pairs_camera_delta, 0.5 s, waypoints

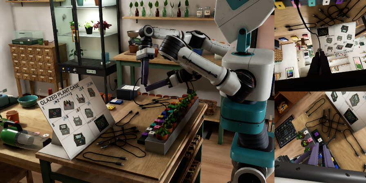R 35 -48 1469, -4 100 -6, -39 4 92, 11. L 57 -15 1471, -87 32 37, -29 27 -92, 7. Base. Camera 721, -3 -94 -33

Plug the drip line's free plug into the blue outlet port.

R: position x=-1 y=-2 z=+0 grip=-11 | L: position x=+3 y=-2 z=-1 grip=+18
